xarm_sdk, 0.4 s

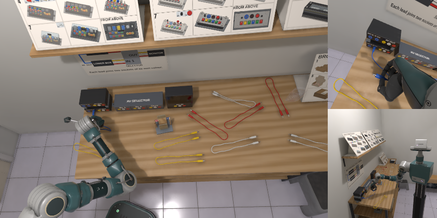R 243 -514 127, 16 33 -93, 20 -93 -30, 0, tips 17 35 106, 19 55 108, 6 45 63, -10 43 56, -22 41 51. Base. Camera -384 -316 1276, 24 -35 -91, -92 -37 -10
arm.set_servo_cartesian([243.1, -513.6, 127.0, -162.1, -12.2, 8.2])
arm.set_gripper_position(0)
arm.move_thumb(17.1, 35.1, 106.0)
arm.move_index(19.3, 55.3, 107.8)
arm.move_middle(6.1, 44.7, 62.8)
arm.move_ring(-10.1, 42.5, 56.1)
arm.move_little(-21.7, 41.4, 51.0)
base.move(0.0, 0.0, 0.0)

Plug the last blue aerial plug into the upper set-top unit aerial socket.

arm.set_servo_cartesian([279.4, -515.8, 123.5, -159.6, -11.2, -21.4])
arm.move_thumb(19.5, 47.3, 99.8)
arm.move_index(20.9, 43.9, 100.8)
arm.move_middle(6.1, 44.5, 63.0)
arm.move_ring(-10.1, 42.2, 56.1)
arm.move_little(-21.0, 41.1, 51.0)
base.move(0.1, -0.2, 0.0)
